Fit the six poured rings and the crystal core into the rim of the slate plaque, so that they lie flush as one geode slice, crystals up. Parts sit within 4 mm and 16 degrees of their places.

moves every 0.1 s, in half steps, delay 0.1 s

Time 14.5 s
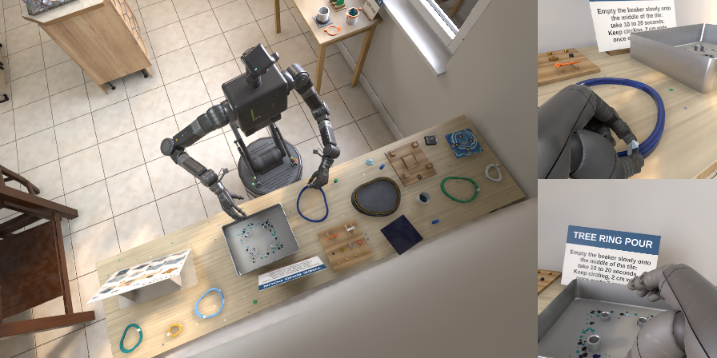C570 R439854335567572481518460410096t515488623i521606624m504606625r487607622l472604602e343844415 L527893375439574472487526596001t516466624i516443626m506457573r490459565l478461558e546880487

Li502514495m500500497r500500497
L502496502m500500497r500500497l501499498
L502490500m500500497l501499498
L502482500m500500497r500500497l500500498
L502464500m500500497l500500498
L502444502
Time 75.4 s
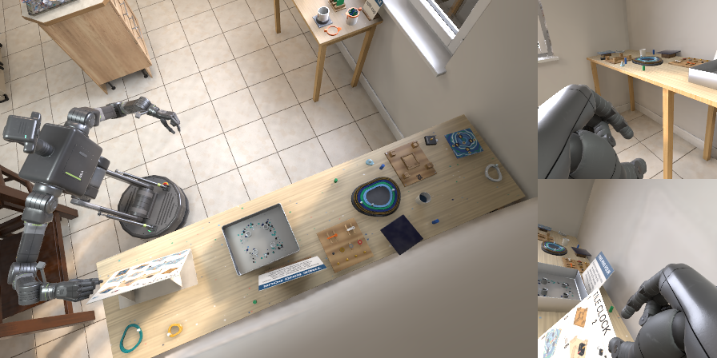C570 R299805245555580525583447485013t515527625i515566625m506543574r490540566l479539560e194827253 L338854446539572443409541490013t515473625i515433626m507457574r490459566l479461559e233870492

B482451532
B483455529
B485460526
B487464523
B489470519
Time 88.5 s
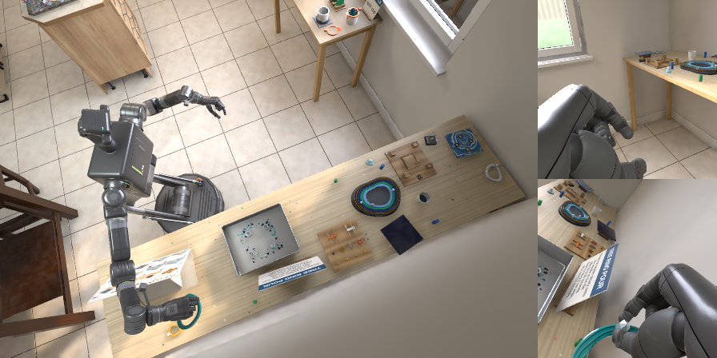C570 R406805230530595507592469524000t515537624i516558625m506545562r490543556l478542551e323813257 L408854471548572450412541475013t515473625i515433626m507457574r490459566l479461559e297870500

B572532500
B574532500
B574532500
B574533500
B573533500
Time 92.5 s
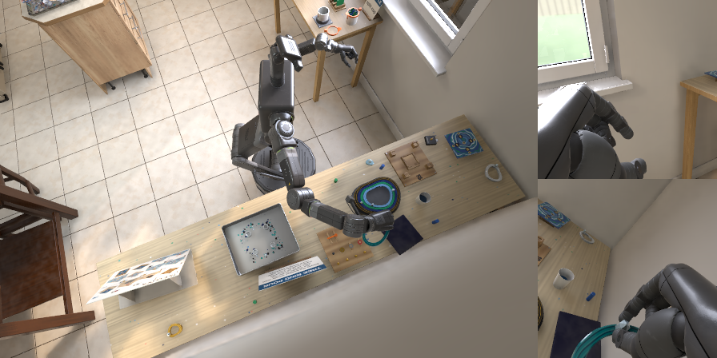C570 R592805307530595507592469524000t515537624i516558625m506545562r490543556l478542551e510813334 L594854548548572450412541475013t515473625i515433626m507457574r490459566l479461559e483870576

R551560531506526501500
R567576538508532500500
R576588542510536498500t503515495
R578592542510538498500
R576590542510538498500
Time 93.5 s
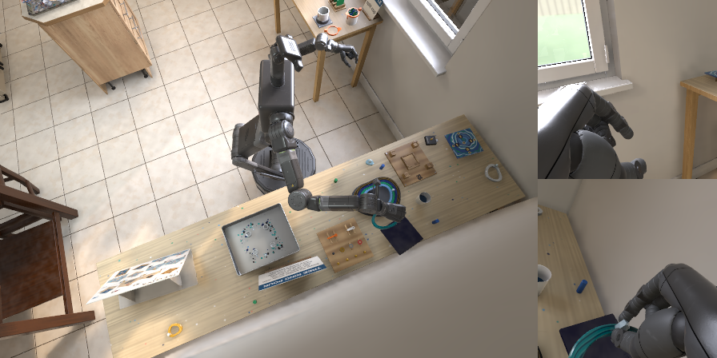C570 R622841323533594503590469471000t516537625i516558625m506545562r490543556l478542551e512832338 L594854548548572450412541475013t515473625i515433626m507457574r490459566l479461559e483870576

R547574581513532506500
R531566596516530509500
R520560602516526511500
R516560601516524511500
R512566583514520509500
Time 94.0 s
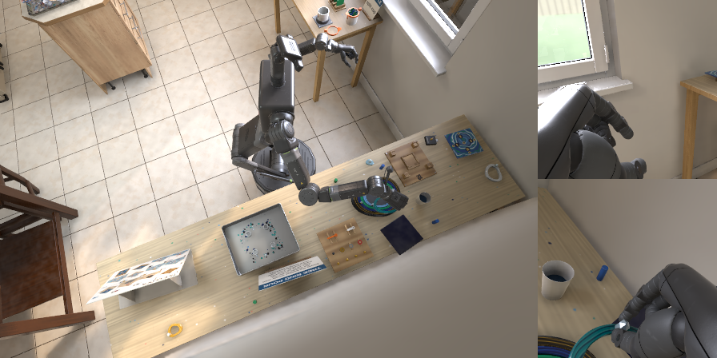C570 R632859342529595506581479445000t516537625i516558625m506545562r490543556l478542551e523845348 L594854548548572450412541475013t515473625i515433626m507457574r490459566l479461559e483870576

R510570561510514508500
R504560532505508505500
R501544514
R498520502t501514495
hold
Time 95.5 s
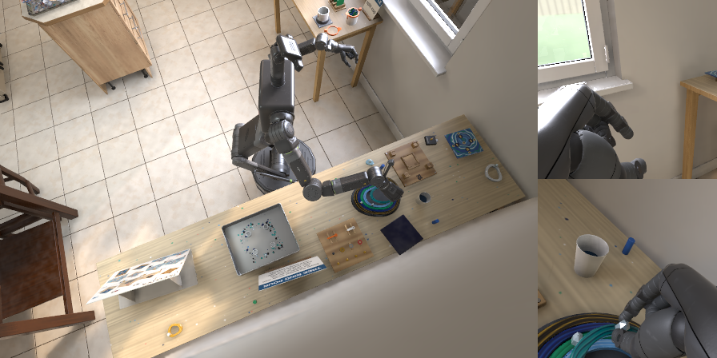C570 R633875355525596510576487436000t515537624i516558625m506545562r490543556l478542551e527853356 L594854548548572450412540475013t515473625i515433626m507457574r490459566l479461559e483870576

R498526500
R500524500
R498522502
R498520502
R494520501
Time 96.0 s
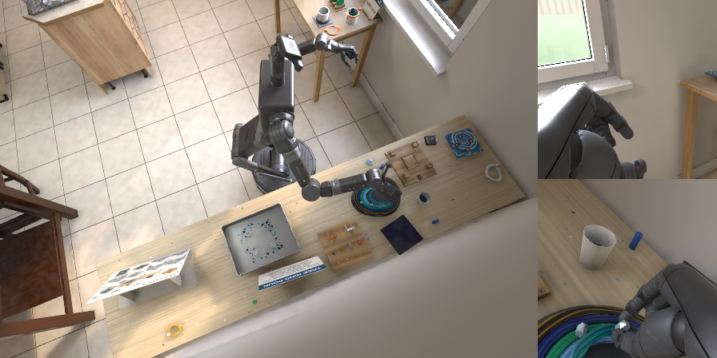C570 R633881355525596511578487438000t515537624i516558625m506545562r490543556l478542551e525854356 L594854548548572450412540475013t515473625i515433626m507457574r490459566l479461559e483870576

R494520501502500502500
R492520502
R494518499505498503500
R496520499507498505500
R500518498509498506500
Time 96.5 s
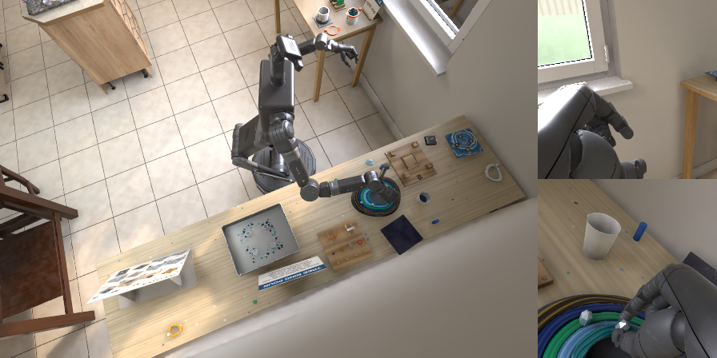C570 R631886355523596513578490439000t516537624i516558625m506545562r490543556l478542551e523856356 L594854548548572450412541475013t515473625i515433626m507457574r490459566l479461559e483870576

R500512500
R500504500502500502500
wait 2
Rt500507498i501493498
Rt500499500i500499500
Ri500501500
Rt500498500i500502500
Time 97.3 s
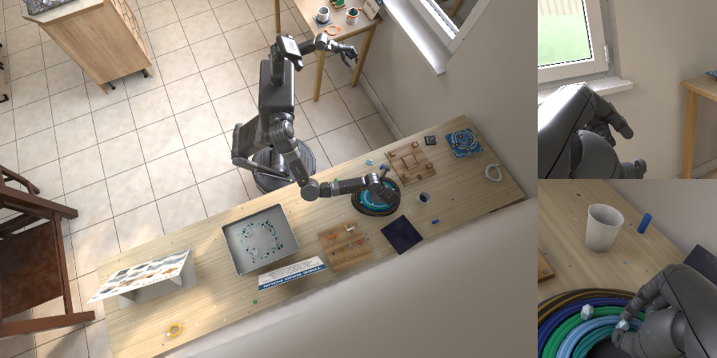C570 R631888355521596517579494439002t515535625i516560626m506545562r490543556l478542551e524856357 L594854548548572450412540475013t515473625i515433626m507457574r490459566l479461559e483870576

Rt500499500i500502500
Rt500498500i499503500
Rt500492500i499507500m500499504r500499504l500499503
Ri499505500
Ri500503500m500499508r500498507l501498506
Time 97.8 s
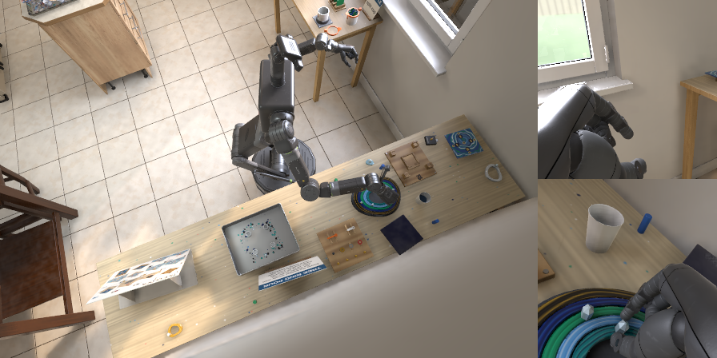C570 R631888355521596517579493439009t515531625i515565625m507544564r490542558l478541552e524856357 L594854548548572450412541475013t515473625i515433626m507457574r490459566l479461559e483870576

Rr500500504l500499504
Rr500501503l500500503
Rm500501503r500500502l500500502
Rm500500502
Rm500500502
R500498500m500500502r500499501l501500501
Rr500499501
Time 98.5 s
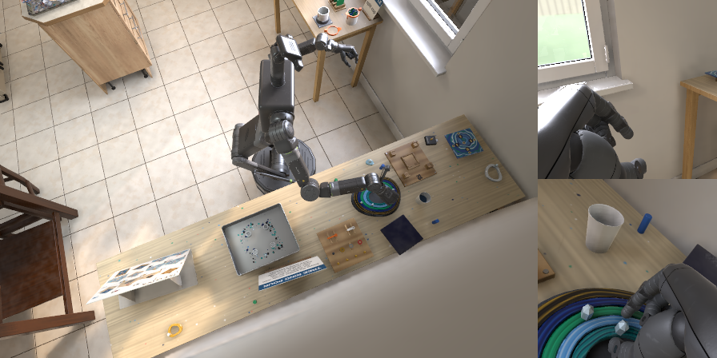C570 R631888355521596517579494439013t515527625i515567626m507543573r490541564l478540558e524856357 L594854548548572450412541475013t515473625i515433626m507457574r490459566l479461559e483870576

R500486500
R498466498r500500501l500499501
R495436497500504498500r500500501
R493410497501508494500
R492400500502516489500e501478484
R490410502503526483500
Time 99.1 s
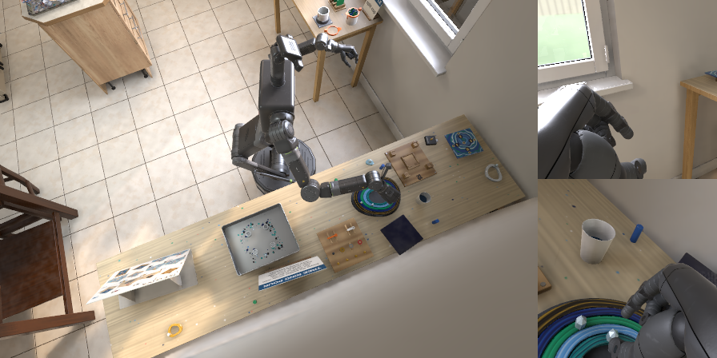C570 R631878355523596516577492437013t515527625i515567626m507544574r490540566l479539560e524854355 L594854548548572450412540475013t515473625i515433626m507457574r490459566l479461559e483870576

R491426504502532481500
R491436508502534479500
R493440507502534477500
R493442507502534477500
R493442507504534477500
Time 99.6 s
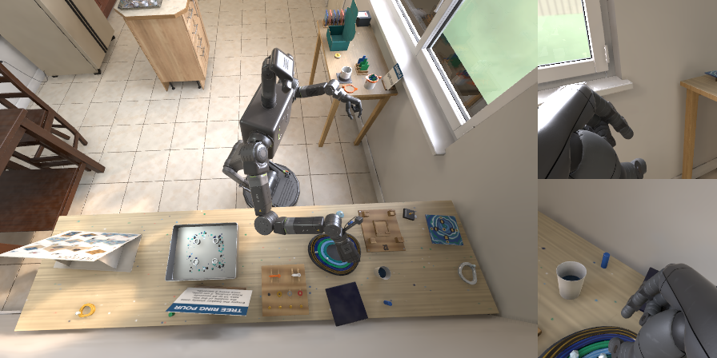C566 R592749270542591496527483405013t515527625i515567626m507544574r490540566l479539560e493743305 L624744463528572437409541506013t515473625i515433626m507457574r490459566l479461559e529759527

R496440509497534479500
R495448508496532481500
R497458507496526486500
R499472505497516490500
hold
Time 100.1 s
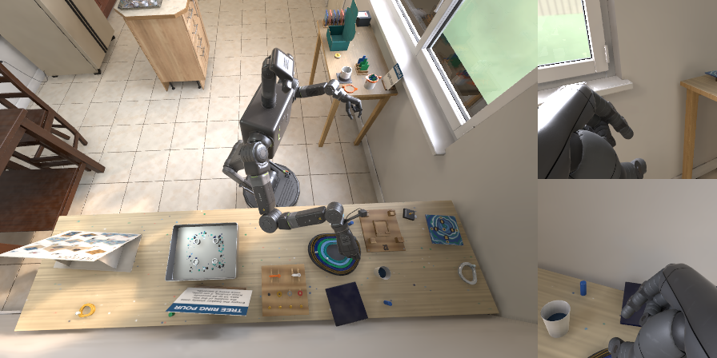C566 R591736271553582480498477403013t515527625i515567626m507544574r490540566l479539560e499745308 L625744463528572437409540506013t515473625i515433626m507457574r490459566l479461559e529759527

hold
R500500500500500500500
hold
hold
B505501502
B513501506
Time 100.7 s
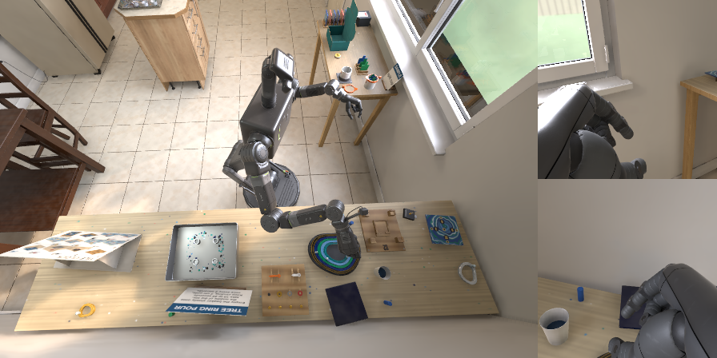C566 R591735272554581477495477403013t515527625i515567626m507544574r490540566l479539560e500745308 L625744463528572437409541506013t515473625i515433626m507457574r490459566l479461559e529759527

B523503510
B533504515
B542506519
B549506522
B556507525
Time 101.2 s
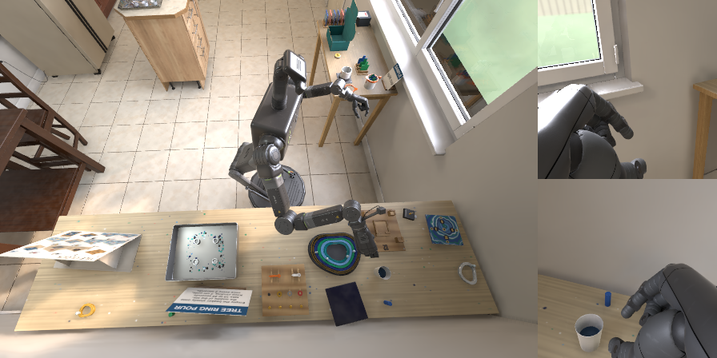C566 R617735273555581481500477403013t515527625i515567626m507544574r490540566l479539560e524745304 L640744466531572438409541501013t515473625i515433626m507457574r490459566l479461559e542759525

B561508527
B565509529
B568510530
B569510531
B569510531
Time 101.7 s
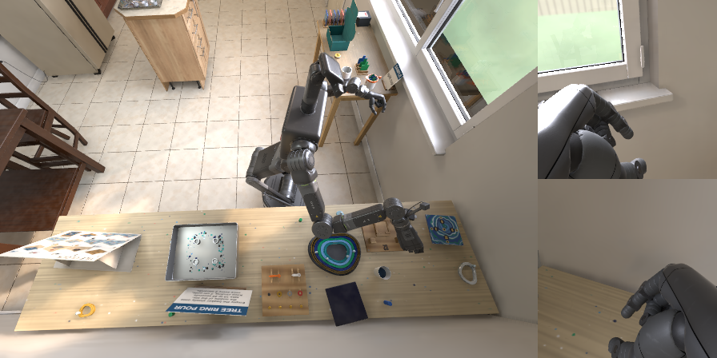C566 R660735278557581486509477403013t515527625i515567626m507544574r490540566l479539560e560745301 L665744472537572442409541493013t515473625i515433626m507457574r490459566l479461559e559759522

B569509531
B565509529
B560508527
B554507525
B548506522
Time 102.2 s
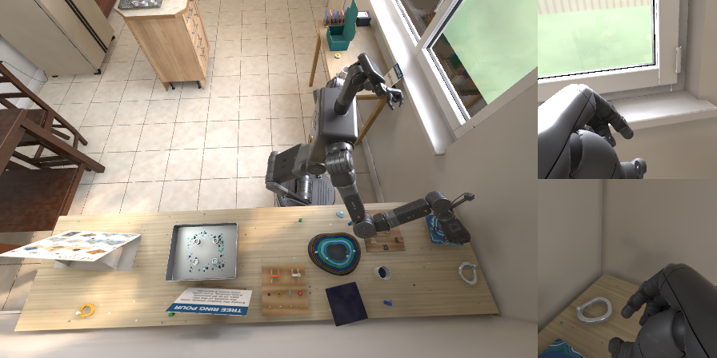C566 R708735289558581492519477405013t515527625i515567626m507544574r490540566l479539560e606745301 L692744482543572446410540483013t515473625i515433626m507457574r490459566l479461559e582759521

B540505518
B533504514
B523503510
B513502506
hold
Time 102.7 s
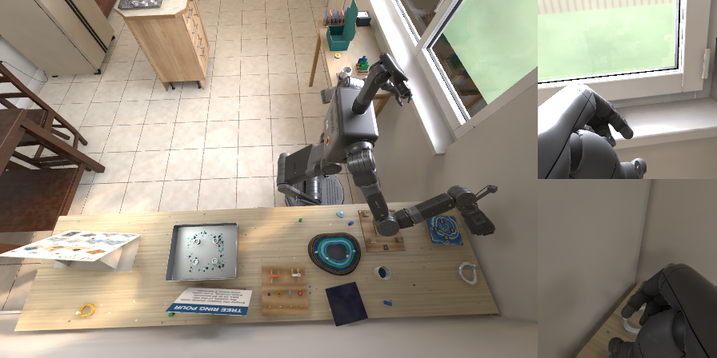C566 R732735297558581495524477406013t515527625i515567626m507544574r490540566l479539560e632745303 L706744489545572448411540478013t515473625i515433626m507457574r490459566l479461559e595759522

hold
hold
hold
hold
hold
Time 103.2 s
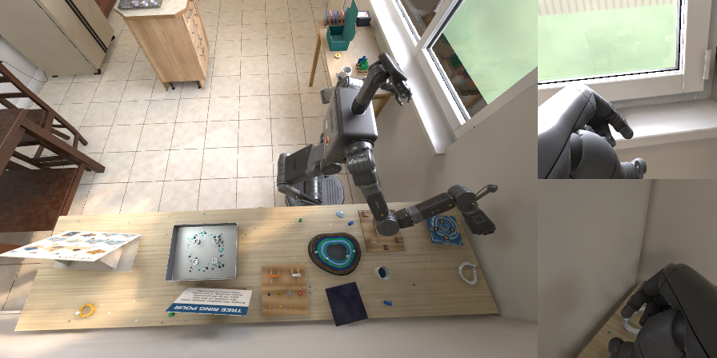C566 R731735297558581495524477406013t515527625i515567626m507544574r490540566l479539560e634745304 L705744489546572448411541478013t515473625i515433626m507457574r490459566l479461559e595759522

hold
hold
hold
R505510485500506500500
R513524471503514501500
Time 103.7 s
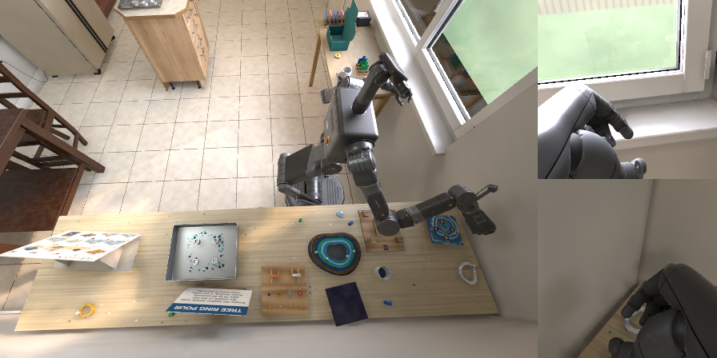C566 R732735297558581495524477406013t515527625i515567626m507544574r490540566l479539560e634745304 L705744489546572448411541478013t515473625i515433626m507457574r490459566l479461559e595759522

R522544452504524500500
R527554440507532500500
R529562429505536501500
R531560428505536501500
R531562428504536500500
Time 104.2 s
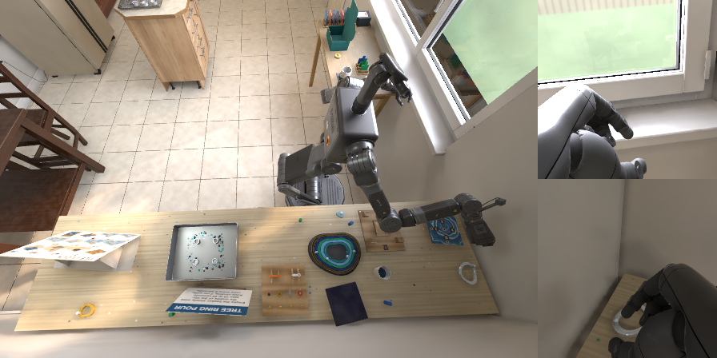C566 R737746283556582486503481402013t515527625i515567626m507544574r490540566l479539560e638746308 L705744489546572448411540478013t515473625i515433626m507457574r490459566l479461559e595759522

R529562429506536499500
R529566431504536500500
R525568436504532500500
R520568453503524501500
R513566467503518501500
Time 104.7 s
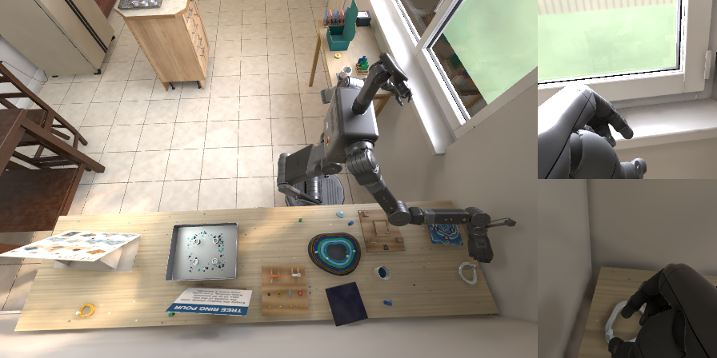C566 R744762267550583475476485404013t515527625i515567626m507544574r490540566l479539560e648743315 L706744489546572448411540478013t515473625i515433626m507457574r490459566l479461559e595759522

R506550482
R500534493
R499516498
hold
hold
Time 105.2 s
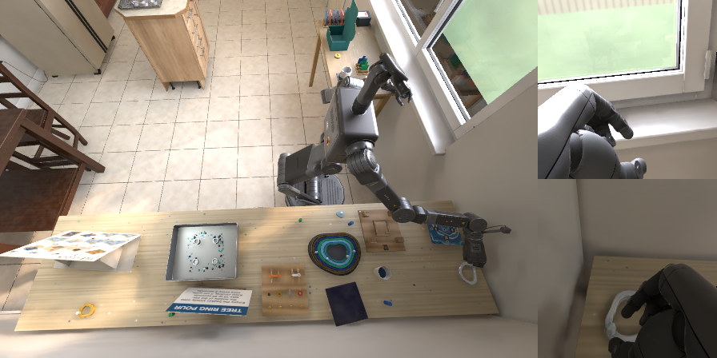C566 R745772263548583472470486406013t515527625i515567626m507544574r490540566l479539560e652741318 L706744489546572448411540478013t515473625i515433626m507457574r490459566l479461559e595759522

hold
R500484496497498488500e485506486
R498476489495498480500e472514477
R496492489495498480500e473518482
R498518492497498488500
R499522498
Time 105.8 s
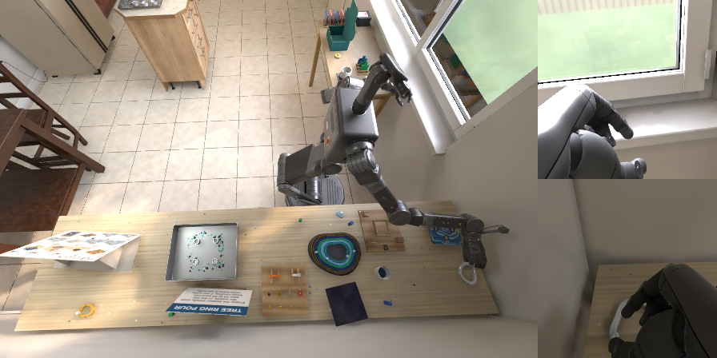C566 R745770262557577471470486406013t515527625i515567626m507544574r490540566l479539560e649743315 L705744489546572448411540478013t515473625i515433626m507457574r490459566l479461559e595760522

hold
R500502500
hold
hold
hold
R503512486499500498500
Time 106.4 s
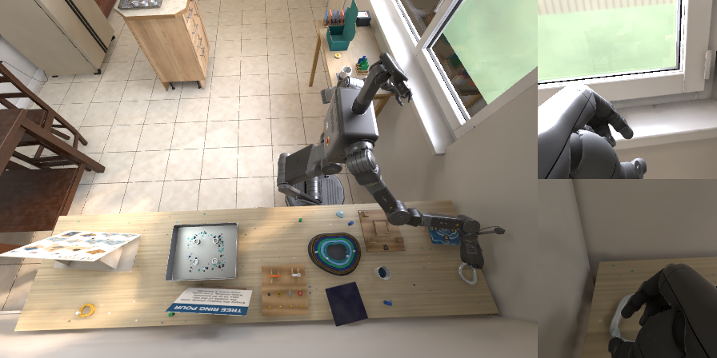C566 R746773262558576471470487405013t515527625i515567626m507544574r490540566l479539560e648744316 L706744489546572448411540478013t515473625i515433626m507457574r490459566l479461559e595760522

R507528473
R512538469
R514534477498498501500
R514528489
R510522494
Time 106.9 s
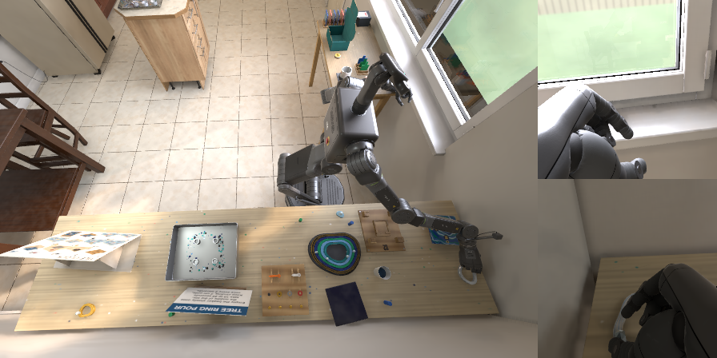C566 R748779256558576471471486405013t515527625i515567626m507544574r490540566l479539560e651741317 L706744489546572448411540478013t515473625i515433626m507457574r490459566l479461559e595760522

R506512499
hold
R500498500
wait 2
Rt500506500i500494500
hold
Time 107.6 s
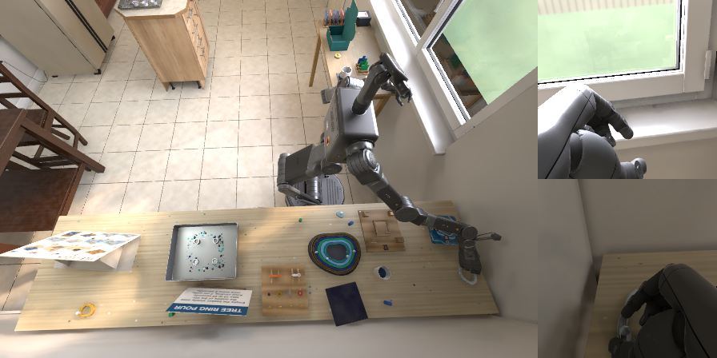C566 R749782256558576470471485405013t515527625i515567626m507544574r490540566l479539560e654739319 L706744489546572448411540478013t515473625i515433626m507457574r490459566l479461559e595760522

Rt500506500i500494500
Rt500506500i501494500
Rt500505500i501494500
Rt500505500i501494500
Ri501494500
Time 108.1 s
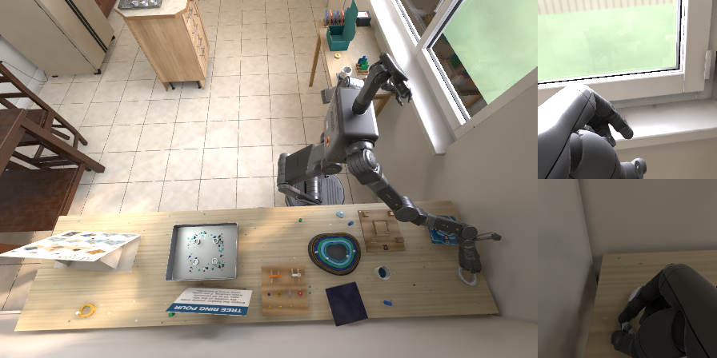C566 R749782256558576471471485405000t515535625i516557626m507544574r490540566l479539560e654739319 L706744489546572448411540478013t515473625i515433626m507457574r490459566l479461559e595760522

Rt500505498i501494498
Rt500508497i501492497m500500497r500500497l501501498
Rt500508498i501493498
Rt500508498i501494498m500500497r500500497l501500497
Rt501508498i501492497m500500497r500500497l500500497
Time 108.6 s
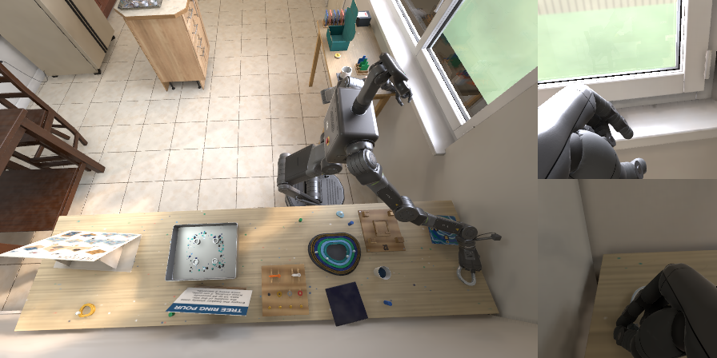C566 R749782256558576471471485405000t515540624i517552625m507544571r490540564l479540558e654739319 L706744489546572448411540478013t515473625i515433626m507457574r490459566l479461559e595760522

R500492500t501506498i501494498m500500497r500500497
R500486500m500500497r500500497l500500498
R500472500m500500497r500501497l500501498
R497458499t501507498i501493497m500500497l500501498
R497434502499498498500t501509497i501491496m500500497r500501498l500501498
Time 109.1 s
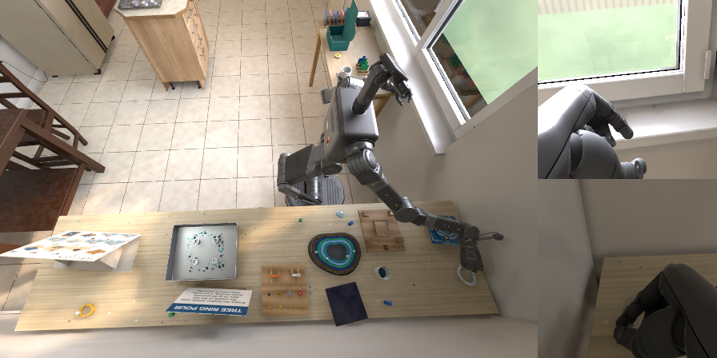C566 R749779256558576470471485405000t515541624i517552626m507544567r490541559l479540554e654739318 L706744489546572448411540478013t515473625i515433626m507457574r490459566l479461559e595760522

R495412508502494499500t501510497i502490496m500500497r500501498l500501498
R491410517502486499500t501512496i502489496m500501498
R488430531502474499500t501513495i502487495m500501498r499501498
R483460541499464498500t501510497i501490496m500501498r499501498l500501498e437528461
R483476545499460498500t501502499i501497499l500501499e433526459
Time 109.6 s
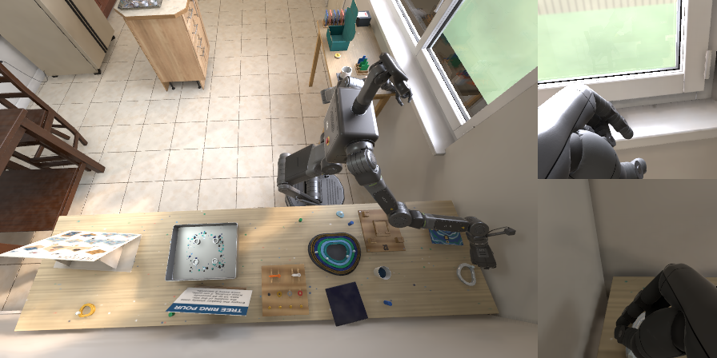C566 R748762260562575478482486403000t514542624i517551625m507545563r490542557l478541552e648742313 L706744489546572448411540478013t515473625i515433626m507457574r490459566l479461559e595760522

R483484545501458497500m500500502r500500501l501500501
R486486546501458497500i501498499m500499504r500500503l501499502
R485486544501460497500m500499504r500499503l501499503
R486486546501460497500t500503499m500499503r500499503l500499502
R486486546502460499500
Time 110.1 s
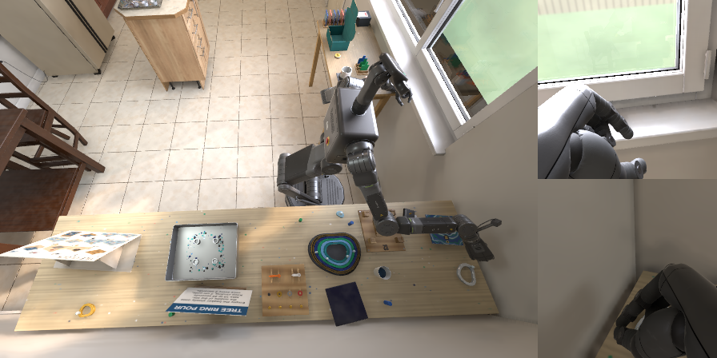C566 R744758272567574499514486402000t515541624i517552625m507544566r490542559l479541553e633746304 L705744489546572448411540478013t515473625i515433626m507457574r490459566l479461559e595760522

R486484546502460499500m500500502l500499501
R485484544501460497500
R485486544501460497500
R486486546501460497500
R486484546502460499500
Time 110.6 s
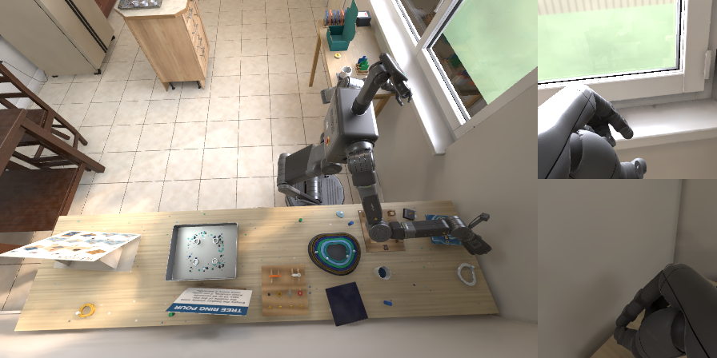C566 R740755284565573521545486412000t515541624i517552625m507544568r490541560l478540554e622745297 L705744489546572448411541478013t515473625i515433626m507457574r490459566l479461559e595760522

R486486546502460499500e469466468
R487486545502460499500
R488488547501460497500
R488486547501460497500
R488486542501464497500
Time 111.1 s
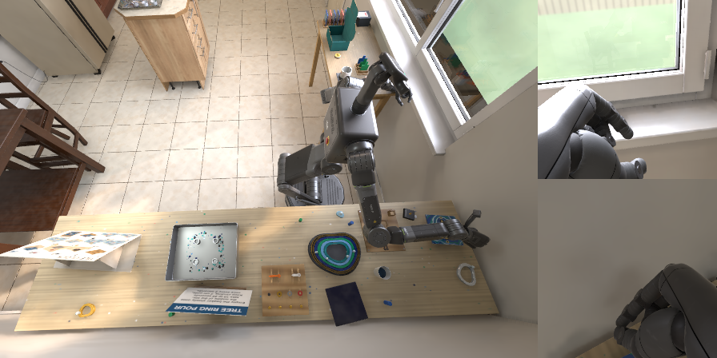C566 R737752295556572542571485431000t515541624i517552625m507544568r490541560l478540554e616738290 L705744489546572448411541478013t515473625i515433626m507457574r490459566l479461559e595759522

R492488533500470500500
R495492522500480500500
hold
hold
R501500502
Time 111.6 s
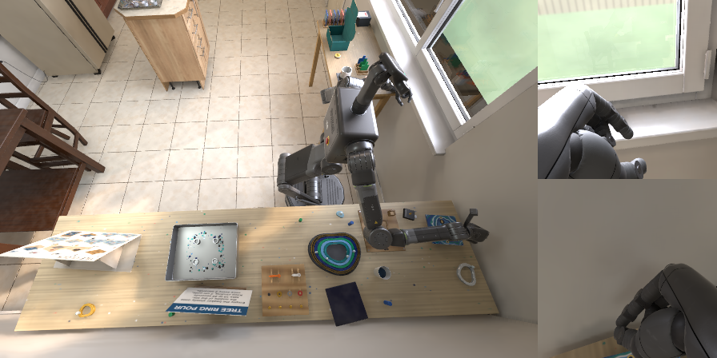C566 R735750302548572551582485445000t515541624i517552625m507544568r490541560l478540554e614734287 L705744489546572448411541478013t515473625i515433626m507457574r490459566l479461559e595759522

hold
R502500499
R502502487500508500500t500498500i499501500m500500501r500500502l501500501
R502504473500516500500t500490500i498510501m500499504l501499503
R505510455501528502500t500486500i498515500m500500506l501499504
R508512439499536503500t500487500r500500502l500499504
R508514432499540503500r500500502l500500502
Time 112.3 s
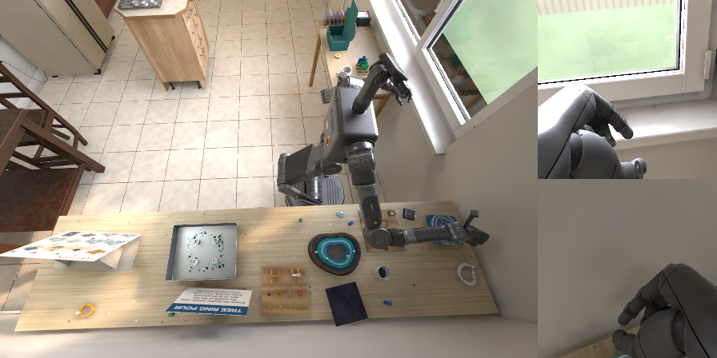C566 R735751297552572547577485437003t515533624i516560626m507543572r490541562l479539557e614735288 L705744489546572448411541478013t515473625i515433626m507457574r490459566l479461559e595759522

R509514429498542501500t500497500r500500502l500500501
R509514429498542501500r500500502
R510516431498542501500
R510514431499540503500r500500502
R510516431499542503500r500499501
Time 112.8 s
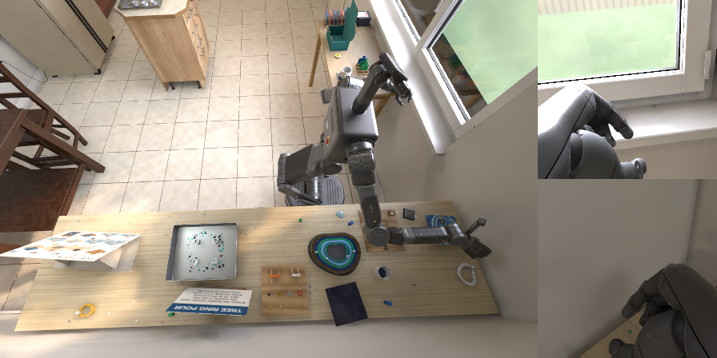C566 R738754279563573527552486416015t515526624i515567625m507544574r490541565l478539559e617740292 L705744489546572448411541478013t515473625i515433626m507457574r490459566l479461559e595759522

R510514431499542503500t501501500
R511514433498542501500e542508524
R510514435498542501500t500501500
R510514440498542501500
R510516459499542503500
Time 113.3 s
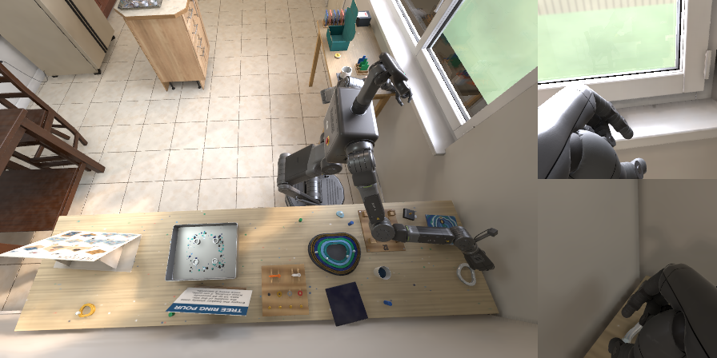C566 R740758262567574504521486403014t515526624i515567625m507544574r490540566l478539559e626743298 L705744489546572448411541478013t515473625i515433626m507457574r490459566l479461559e595759522

R510516478499542503500
R510516505499542503500
R509518523499542503500
R508534533499536503500
R506550529499530503500
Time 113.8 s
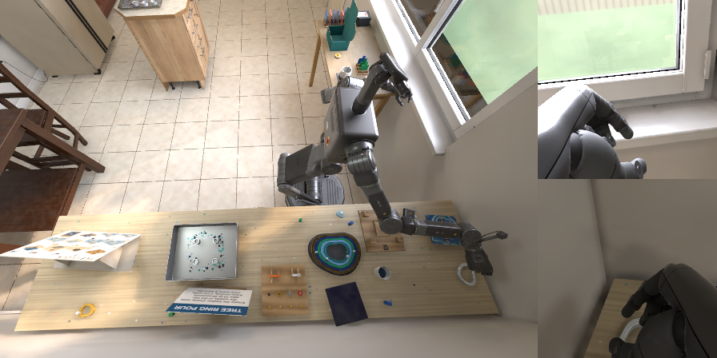C566 R742763257563575482488486402014t515527624i515567625m507544574r490540566l478539559e639745307 L705744489546572448411540478013t515473625i515433626m507457574r490459566l479461559e595759522

R503552517500518500500
R501538506500508500500
R498520501
R498508501
hold
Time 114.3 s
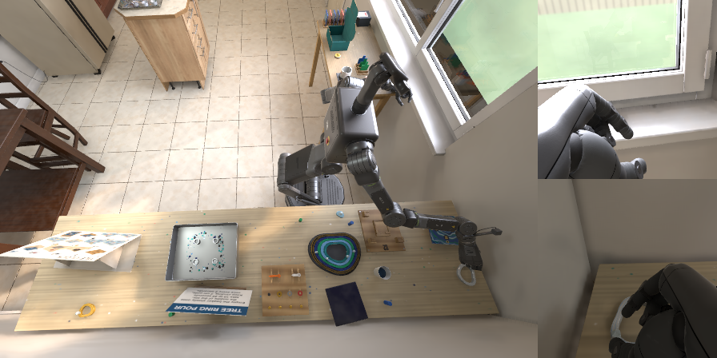C566 R743772260560576473474486404014t515527624i515567625m507544574r490540566l478539559e644747314 L706744489546572448411540478013t515473625i515433626m507457574r490459566l479461559e595759522

hold
R503510489
R507520477
R510530473
R512528477
R511526484
